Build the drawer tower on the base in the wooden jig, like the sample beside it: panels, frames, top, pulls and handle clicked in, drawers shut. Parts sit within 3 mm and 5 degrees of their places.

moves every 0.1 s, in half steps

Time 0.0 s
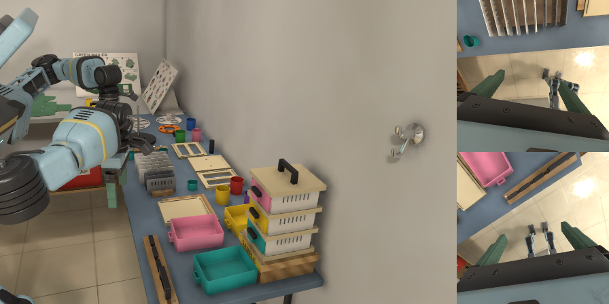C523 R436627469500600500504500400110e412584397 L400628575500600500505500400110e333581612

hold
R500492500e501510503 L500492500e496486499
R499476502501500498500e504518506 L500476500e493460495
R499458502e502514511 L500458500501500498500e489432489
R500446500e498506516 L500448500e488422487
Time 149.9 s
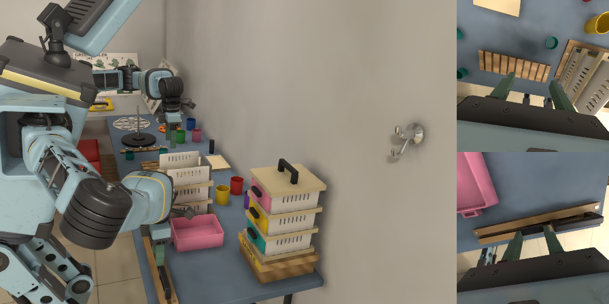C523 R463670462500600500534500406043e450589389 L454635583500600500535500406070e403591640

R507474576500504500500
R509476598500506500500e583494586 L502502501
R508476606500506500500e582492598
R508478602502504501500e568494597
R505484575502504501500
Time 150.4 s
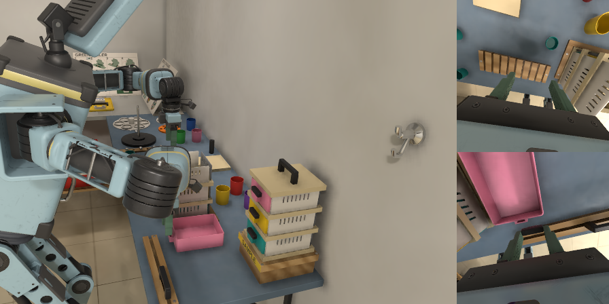C523 R466663487500600500530500405043e469588411 L454636583500600500535500406070e403591640

R504488545
R502494522
R500498511
hold
L500500500
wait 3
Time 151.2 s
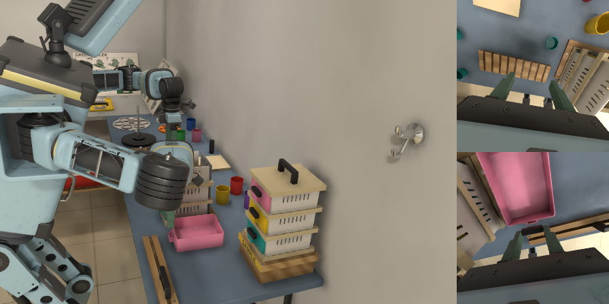C523 R466662492500600501529501404043e473587418 L454635583500600500535500406070e403591640

R499512502
R497522501499498502500
R497528501
R498526499
R502520501
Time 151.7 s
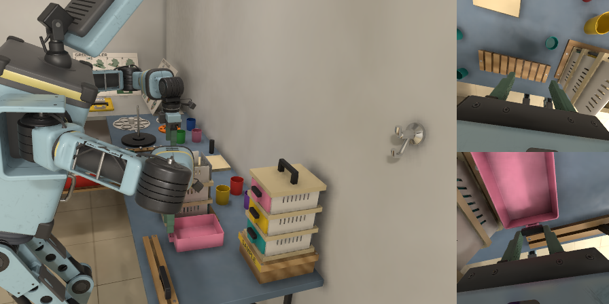C523 R466667492499600500530501405043e473590419 L454635583500600500535500406070e403591640

R504514501
R502516501
R500518500
R500524500
R500526500
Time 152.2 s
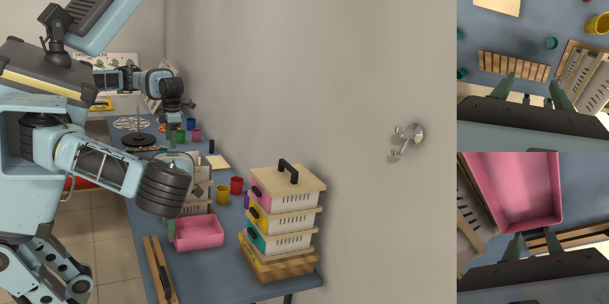C523 R466672492499600500530501405043e474593420 L454635583500600500535500406070e403591640

R500520500
R498518499500500500500
hold
hold
R500502500
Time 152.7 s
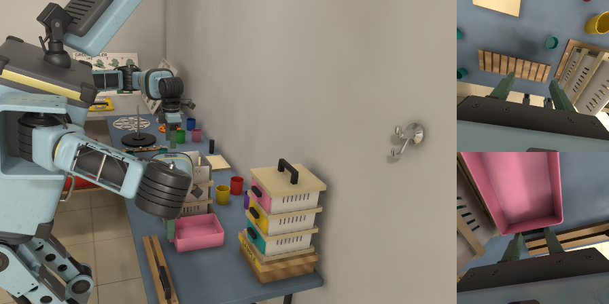C523 R466672492501600500530500405043e474593420 L454636583500600500535500406070e403591640

R500482500e501484498
R500444500e500466494
R500408500e498452489
R498394499e495450485
R500392500e494448489
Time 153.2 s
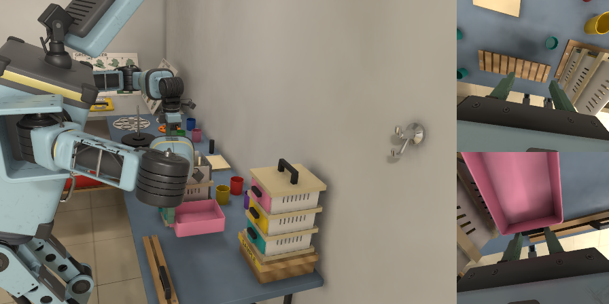C523 R466655492500600500530500405043e473584417 L454635583500600500535500406070e403591640

R500394500500498500500e493448491
R500396500e492450493
R499394504e494450500
R496396509e496450509
R488408525499498502500e505454526
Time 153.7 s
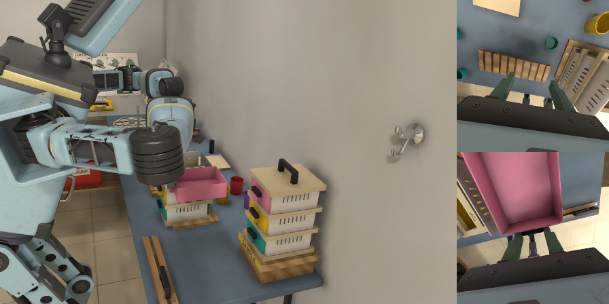C523 R466626493500600501531501405043e471570416 L454635583500600500535500406070e403591640

R479422543e512454546
R468450567500496500500e522462577
R459474583e524468597
R455500590500496500500e523478606
R459514585e518488597
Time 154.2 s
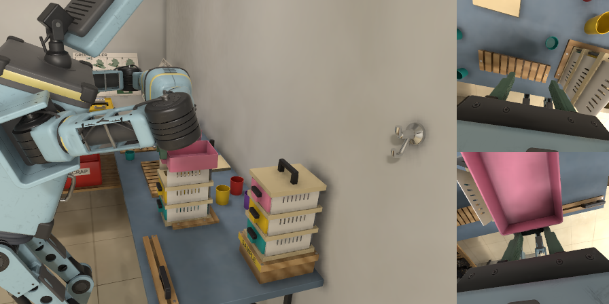C523 R457615512499600500534500406043e477561437 L454636583500600500535500406070e403591640

R469512563
R481510538
R491506518
R497502507
R499500502500498500500
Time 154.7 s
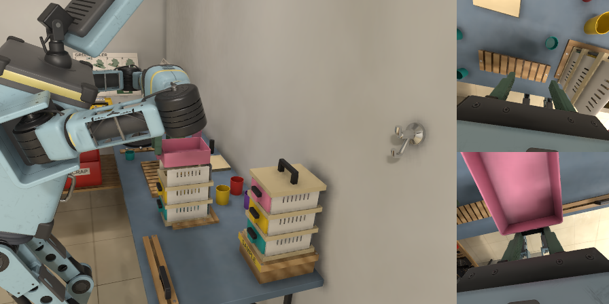C523 R452617522499600500534501406043e478560449 L454635583500600500535500406070e403591640

hold
R500500500
hold
hold
R496504511501500496500
R492508521
